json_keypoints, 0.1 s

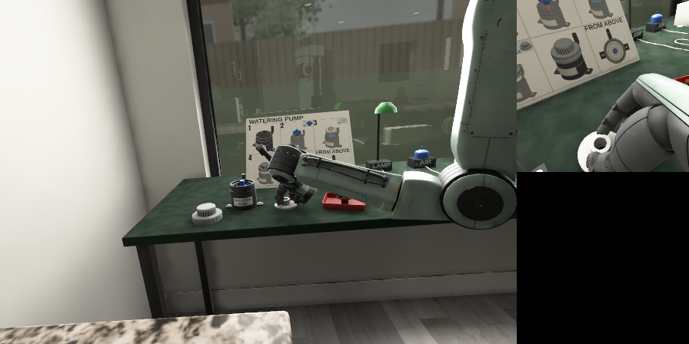R 545 -88 807, 63 -19 -75, -29 -96 0, 11, tips 19 34 148, 21 77 150, 8 52 85, -13 48 76. Base. Camera 83 564 1104, 63 -73 -25, -77 -63 -9
{"arm": {"points": [468.8, -65.5, 896.8, 549.0, -73.2, 806.5, 540.1, -103.1, 806.6], "thumb": [19.2, 34.0, 148.5], "index": [20.9, 76.9, 150.0], "middle": [8.4, 51.7, 85.2], "ring": [-13.4, 48.2, 75.6]}, "base": [0.0, 0.0, 0.000]}

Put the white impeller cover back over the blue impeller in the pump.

{"arm": {"points": [468.8, -65.5, 915.7, 547.4, -78.5, 825.5, 541.7, -97.7, 825.5], "thumb": [20.4, 46.0, 145.6], "index": [22.5, 65.4, 147.0], "middle": [8.4, 51.7, 81.2], "ring": [-13.4, 48.2, 72.6]}, "base": [-0.2, 0.0, 0.000]}
